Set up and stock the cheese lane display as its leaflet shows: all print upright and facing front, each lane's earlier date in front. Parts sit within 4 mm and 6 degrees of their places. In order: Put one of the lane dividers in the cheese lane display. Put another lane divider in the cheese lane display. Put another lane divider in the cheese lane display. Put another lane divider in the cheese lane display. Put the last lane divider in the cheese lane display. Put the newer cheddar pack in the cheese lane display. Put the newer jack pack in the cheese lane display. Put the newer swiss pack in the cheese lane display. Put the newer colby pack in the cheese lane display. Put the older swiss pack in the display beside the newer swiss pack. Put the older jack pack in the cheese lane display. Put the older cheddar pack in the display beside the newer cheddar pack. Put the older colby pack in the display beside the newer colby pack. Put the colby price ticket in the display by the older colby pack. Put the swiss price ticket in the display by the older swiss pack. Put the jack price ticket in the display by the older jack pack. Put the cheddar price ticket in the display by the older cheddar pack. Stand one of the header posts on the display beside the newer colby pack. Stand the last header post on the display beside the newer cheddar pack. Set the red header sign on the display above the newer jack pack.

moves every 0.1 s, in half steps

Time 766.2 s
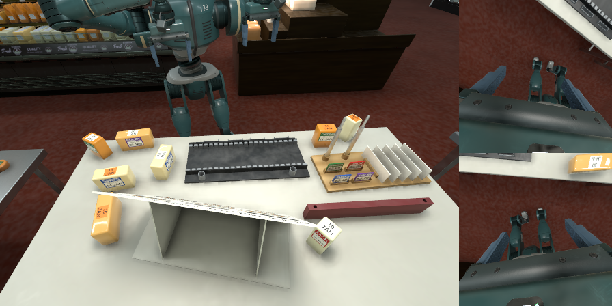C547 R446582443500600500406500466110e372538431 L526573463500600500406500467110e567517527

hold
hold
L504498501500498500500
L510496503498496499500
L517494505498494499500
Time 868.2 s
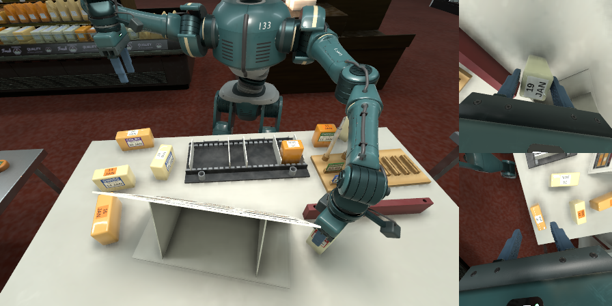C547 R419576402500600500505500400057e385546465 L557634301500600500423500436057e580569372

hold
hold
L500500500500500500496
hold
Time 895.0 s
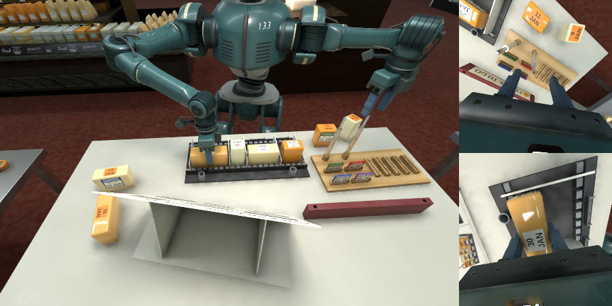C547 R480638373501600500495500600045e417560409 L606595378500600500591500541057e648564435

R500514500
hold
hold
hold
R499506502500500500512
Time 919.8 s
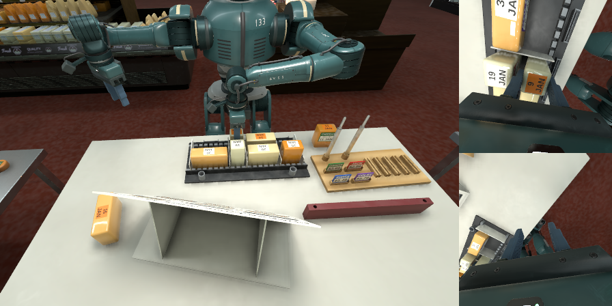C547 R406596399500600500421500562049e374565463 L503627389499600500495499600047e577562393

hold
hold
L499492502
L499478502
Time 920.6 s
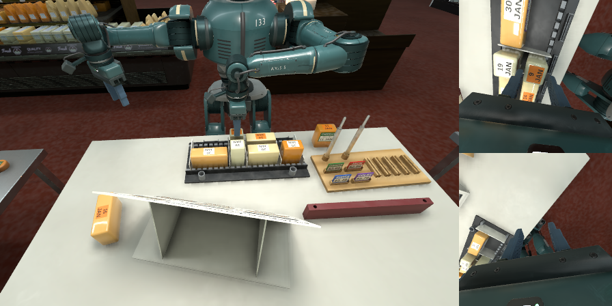C547 R406596399500600500421500562049e374565463 L504617389499600500492500600049e579557393

L560468508500438500500e560472516
L572486510500428500500
L574498510502424501500
L574500510502422501500
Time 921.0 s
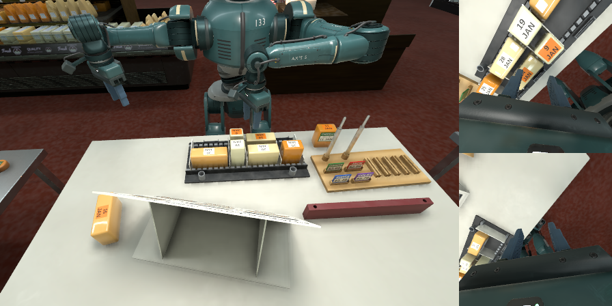C547 R406596399500600500421500562049e374565463 L518613391499600500446499584049e593553398

L574500510501422498500
L574502510501422498500e569492536
L575502508500422500500e569490542
L575502508500422500500
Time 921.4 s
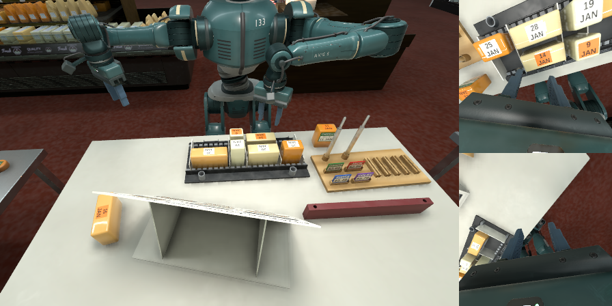C547 R406596399500600500421500562049e374565463 L533614393499600500409499542049e607552405

L576502511501424498500
L576502511502424499500
L574500510500422500500
L574500510500422500500
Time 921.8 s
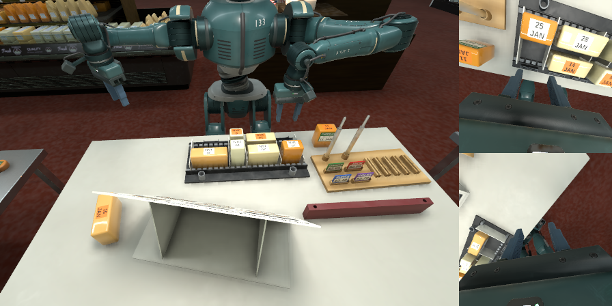C547 R406596399500600500421500562049e374565463 L549614395499600500401499487049e621553417

L574502510501422498500
L574502510501424498500e553504566
L575502508500424500500e547502571
L574502510500422500500e543510572
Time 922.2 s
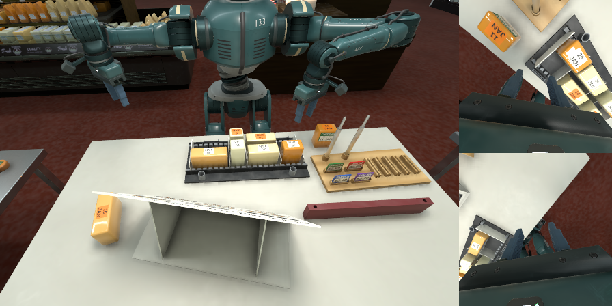C547 R406596399500600500421500562049e374565463 L565614397499600500423499436049e632554431

L574502510501422498500e539516571
L574502510501424498500
L574506510500424500500
L572512510500426500500
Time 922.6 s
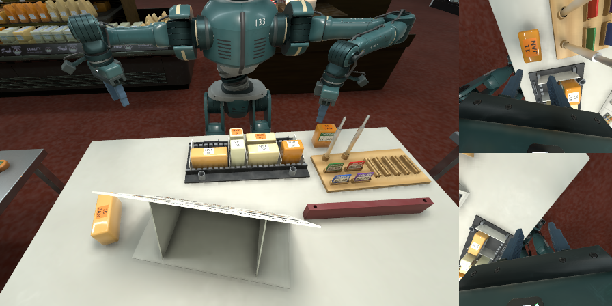C547 R406596399500600500421500562049e374565463 L580615400499600500469500405049e639558446

L558520507501440498500
L537526503501462498500
L518522501500480500500
hold
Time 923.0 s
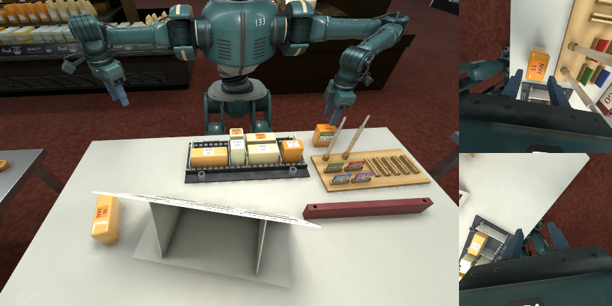C547 R406596399500600500421500562049e374565463 L589620401499600500501500400049e642561455

L502502501
hold
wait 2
L501506498500502500508
L501516496
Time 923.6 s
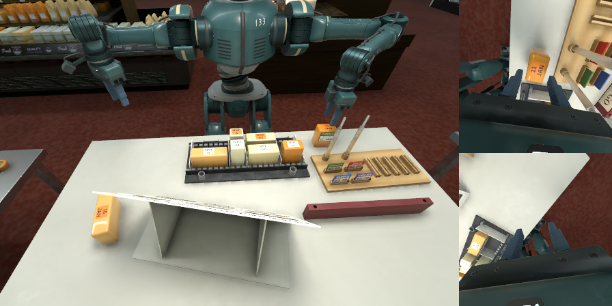C547 R406596399500600500421500562049e374565463 L590620401499600500501500400053e642561455

L501530496
L503542497
L502546499
L500542500
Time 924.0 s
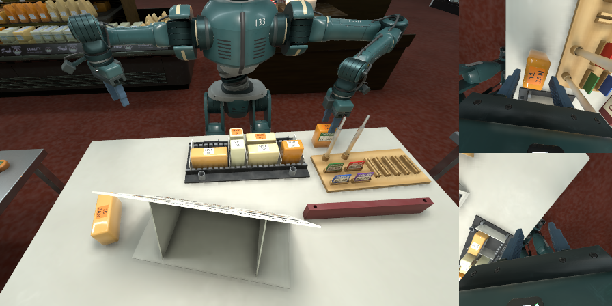C547 R406596399500600500421500562049e374565463 L590628400499600500500500400057e642563454

L500534500
L500526500
L500514500
hold
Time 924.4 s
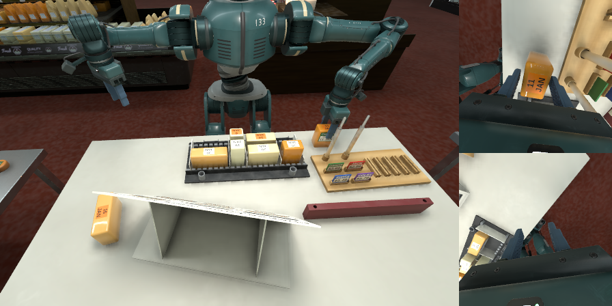C547 R406596399500600500421500562049e374565463 L590634400500600500500500400057e641564453

L500500500
hold
L500500500500502500496
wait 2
L500500500500500500496
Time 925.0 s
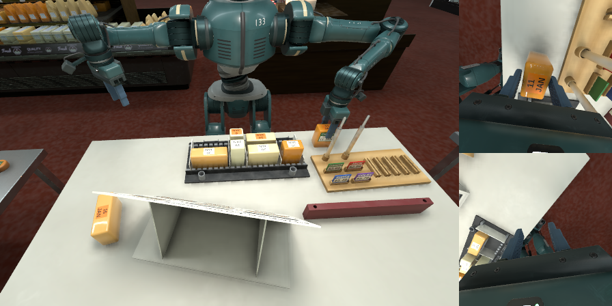C547 R406596399500600500421500562049e374565463 L590634400500600500500500400053e641564453

hold
L500500500500500500496
hold
L500500500500500500496
hold
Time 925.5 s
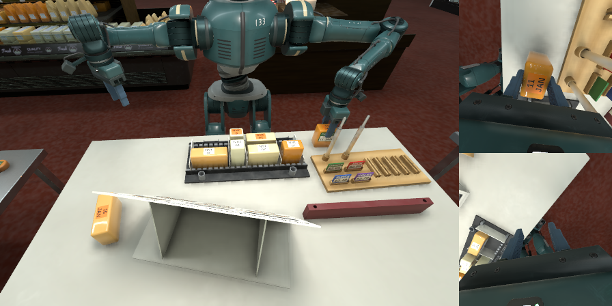C547 R406596399500600500421500562049e374565463 L590634400500600500500500400045e641564453

hold
L500498500
L500484500
L498468499500506500500
L487450496498528499500
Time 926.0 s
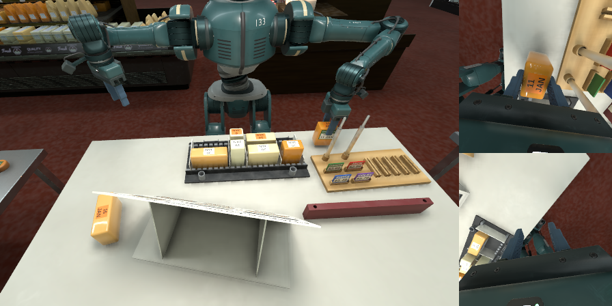C547 R406596399500600500421500562049e374565463 L590630400499600500496500400045e641564453

L475440494500552500500e493478481
L467444492501570498500
L467458492501576498500
L464468493500578500500
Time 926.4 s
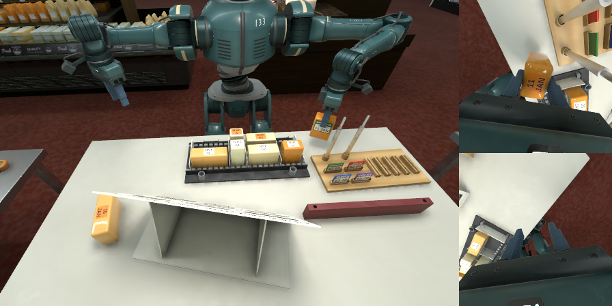C547 R406596399500600500421500562049e374565463 L583619398500600500448500414045e640560448

L464470493500576500500
L465472491500576500500
L465472491502578501500e485478466
L465472491502578501500
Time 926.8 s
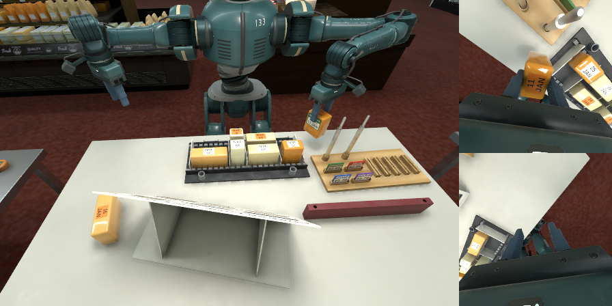C547 R406596399500600500421500562049e374565463 L576614397500600500410500456045e637557441

L465470491500578500500
L464472493500578500500
L466472494500578500500
L466472494500576500500
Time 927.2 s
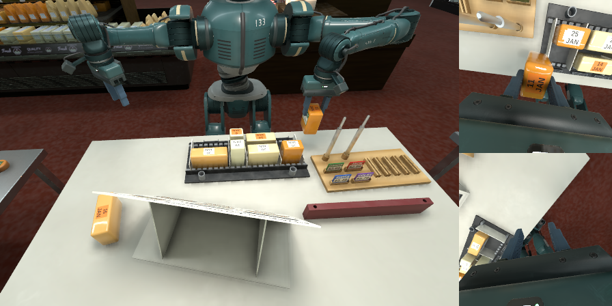C547 R406596399500600500421500562049e374565463 L569609396500600500400500504045e634554434

L465472491500576500500
L465472491500578500500e480480471
L465472491500578500500
L464472493500578500500
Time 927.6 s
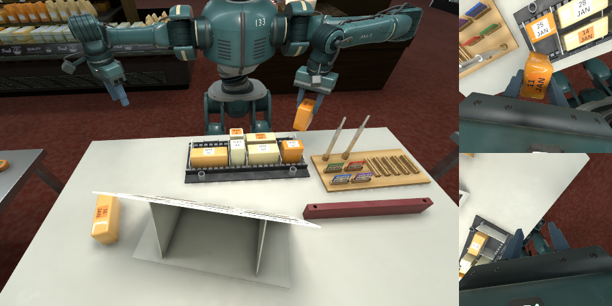C547 R406596399500600500421500562049e374565463 L561602394500600500421500562045e629550427

L464472493500578500500
L464476493500578500500
L465484491500576500500e473490471
L466502494500574500500e473498471
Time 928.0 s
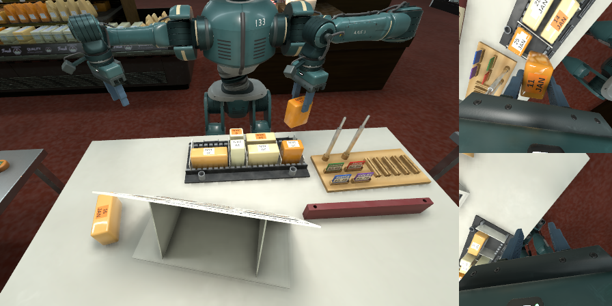C547 R406596399500600500421500562049e374565463 L554598392500600500466500594045e624549421

L471518493500568500500e477506474
L480530496500548500500
L490532497500524500500
L496520501
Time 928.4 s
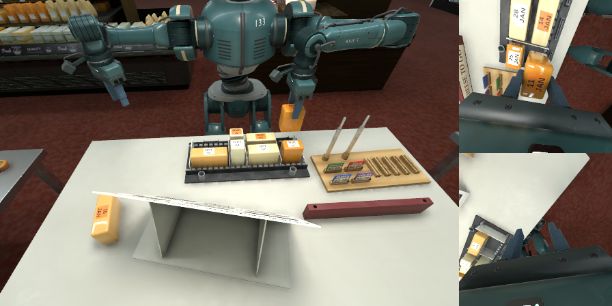C547 R406596399500600500421500562049e374565463 L550605391500600500495500600045e621551417

hold
hold
hold
L502508499
L505522497502500501500
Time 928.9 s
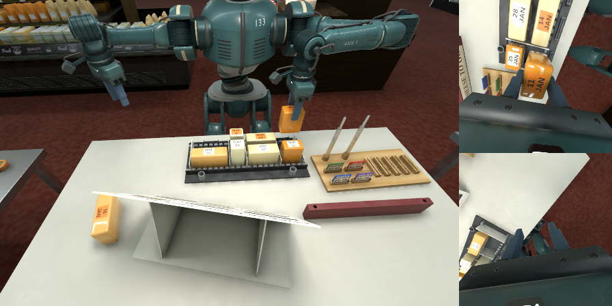C547 R406596399500600500421500562049e374565463 L550606391500600500495500600045e621552416

L502538499
L500550500
L499556502
L500558500
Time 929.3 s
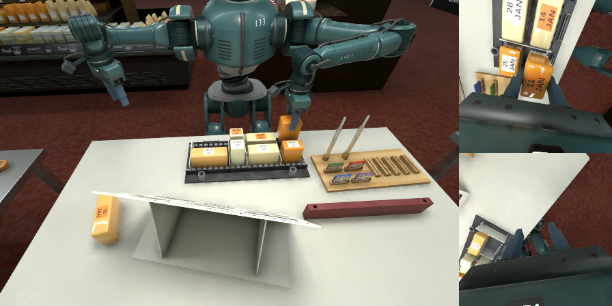C547 R406596399500600500421500562049e374565463 L550617391500600501495499600045e621557416

L500558500
L500556500e497520495
L500546500
L500534500
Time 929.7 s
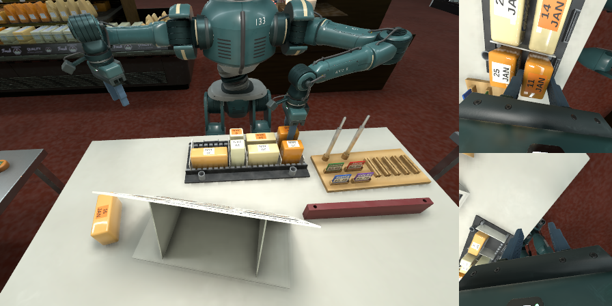C547 R406596399500600500421500562049e374564463 L550628391500600500495499600045e620562415

L499524502
L499516502
L500508500
hold
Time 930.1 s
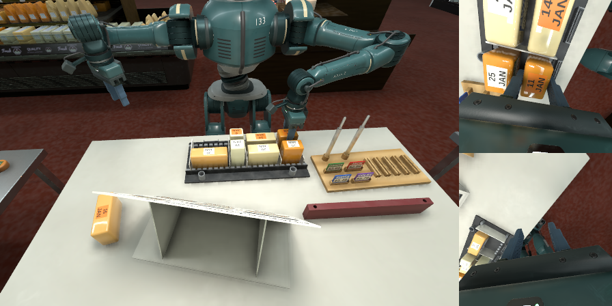C547 R406596399500600500421500562049e374564463 L550631391499600500495500600045e620564415

L500504500500502500500
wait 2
L500500500
L500496500
L501496498
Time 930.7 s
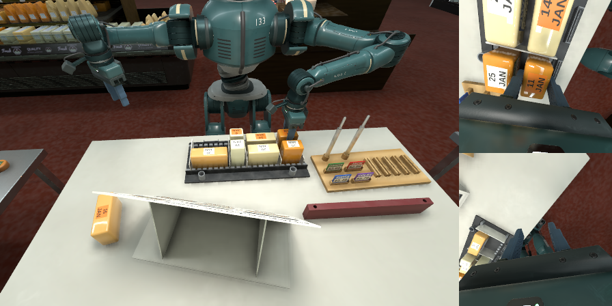C547 R406596399500600500421500562049e374565463 L550631391499600500496500600045e621564415

hold
L501500498
L500504500
hold
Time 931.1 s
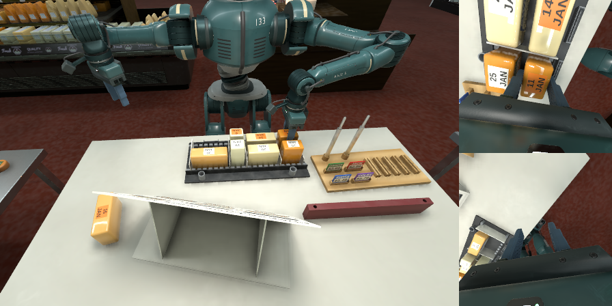C547 R406596399500600500421500562049e374564463 L550631390499600500496500600045e620564415

hold
L502504501502500501510
L502504501502500501504
hold
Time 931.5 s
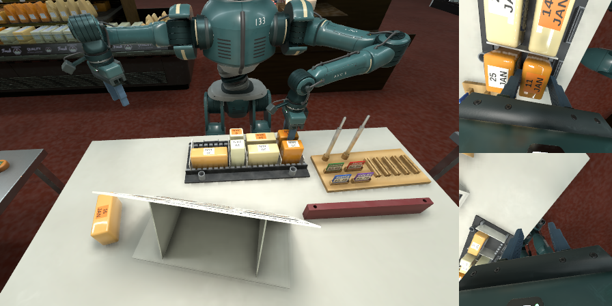C547 R406596399500600500421500562049e374564463 L550631390499600500496500600054e621564415

hold
hold
hold
L500504500
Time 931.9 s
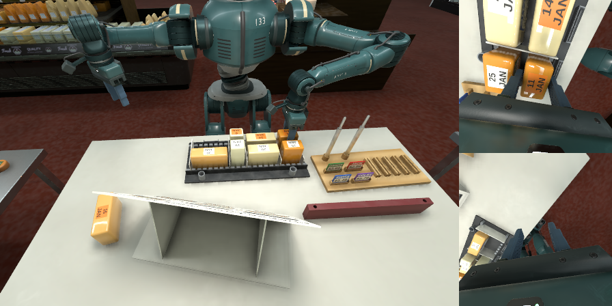C547 R406596399500600500421500562049e374565463 L551632390499600500496499600049e621564415

hold
L500492500
L500476500
L500456500
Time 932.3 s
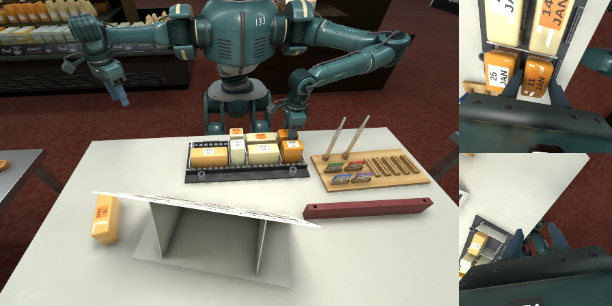C547 R406596399500600500421500562049e374565463 L550630390499600501496499600049e621563415

L502442501
L519434506500508500500
L548430513500524500500
L575434521500540500500
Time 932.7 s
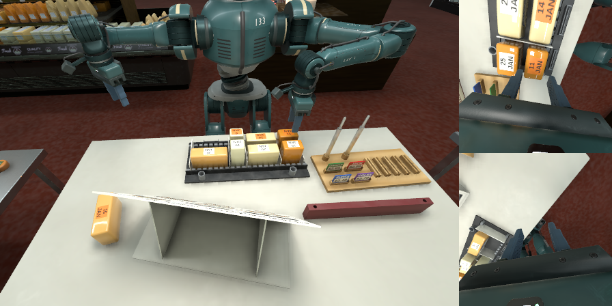C547 R406596399500600500421500562049e374564463 L555616392499600500503500600049e625558420

L592446526500548500500
L602456529500552500500
L604458530501556498500
L606458530501556498500
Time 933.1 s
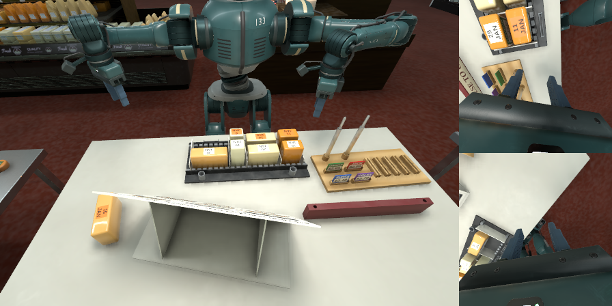C547 R406596399500600500421500562049e374565463 L576606398499600500539500592049e637557440

L604460530501556498500
L606462528500556500500
L606460528500556500500
L604462528501556498500
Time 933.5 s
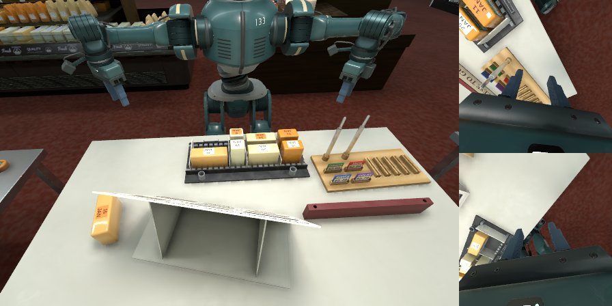C547 R406596399500600500421500562049e374565463 L598597404499600499572501569049e643561462

L602468529501556498500
L587484524501546498500e500520556
L558504516501530498500e498518539
L529514507501516498500e498510520
